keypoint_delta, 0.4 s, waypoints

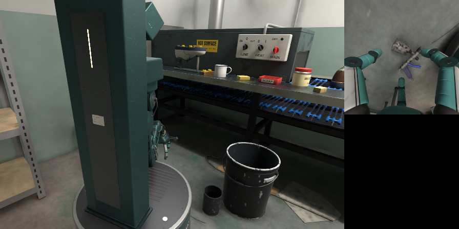R -47 735 1174, 0 100 0, -61 0 -79, 99, tips 0 -58 153, 50 29 153, -50 29 153. Base. Camera 910, 1 35 94, 100 -3 0

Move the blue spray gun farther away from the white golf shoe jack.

R497574507493500503507499493i500500500m500500500 B500500500
